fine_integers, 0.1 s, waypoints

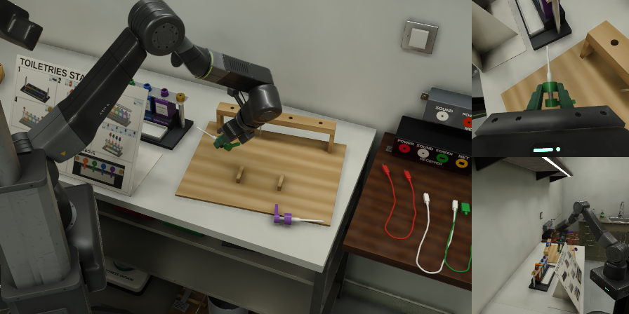R 237 -503 931, 40 41 -82, 54 -83 -15, 28. Base. Camera -1065 -189 2095, 71 -19 -67, -25 -97 1
23659,-50307,93127,-26382,-7270,-7489,2812,0,0,0

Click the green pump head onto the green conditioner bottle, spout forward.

26575,-49393,96432,-26081,-3187,-6639,2684,-8,-29,-8
